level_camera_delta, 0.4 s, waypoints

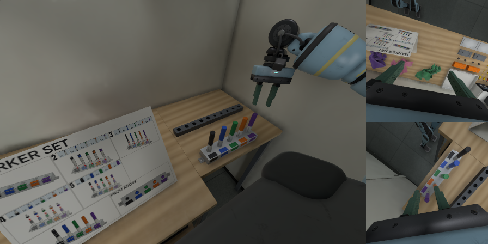R 288 283 419, -5 97 -25, -98 0 20, 36. L -502 34 28, 0 100 0, -86 0 -51, 110. Base. Head -31 42. Camera 524, 0 67 74, 100 0 0

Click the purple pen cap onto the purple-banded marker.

R498499496499500500500 L500499500500500500500 B500500500
